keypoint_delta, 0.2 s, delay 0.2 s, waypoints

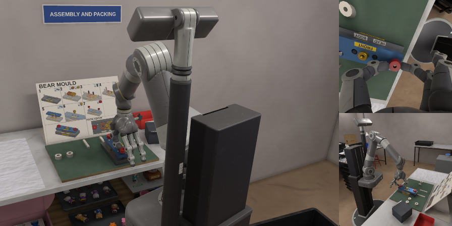R -156 745 1343, 0 100 0, 70 0 -72, 25, tips 0 -27 158, 30 99 175, 0 21 160, -30 100 174. Base. Camera 812, 2 38 92, 100 -6 0

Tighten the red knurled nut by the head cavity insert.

R501500500491501497509501504t500497500i500504497m500502500r500500500 B500500500
